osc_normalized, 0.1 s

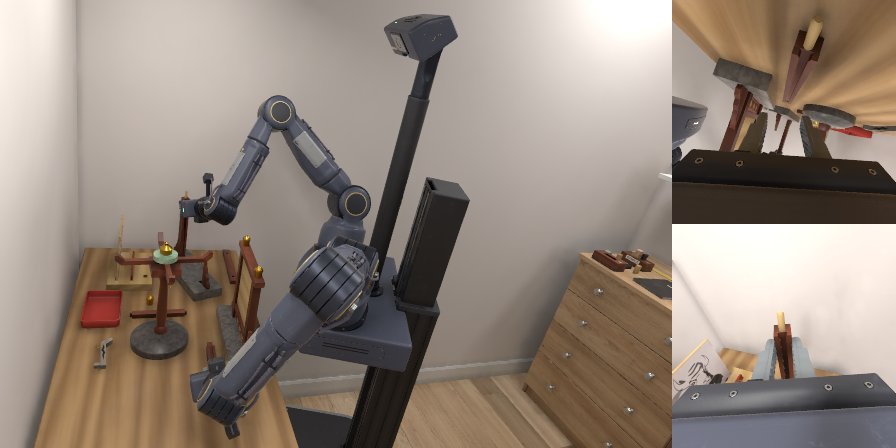R 550 -205 223, 62 -71 -34, -75 -66 0, 19. L 304 308 72, 21 -85 -48, 91 35 -23, 41. Base. Camera 169 1124 817, -6 -92 -39, -98 -2 20

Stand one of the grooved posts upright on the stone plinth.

[0.001, 0.000, -0.009, 0.000, 0.000, 0.000, 1.00, 0.000, 0.000, 0.000, 0.000, 0.000, 0.000, 0.26, 0.000, 0.000, 0.000]
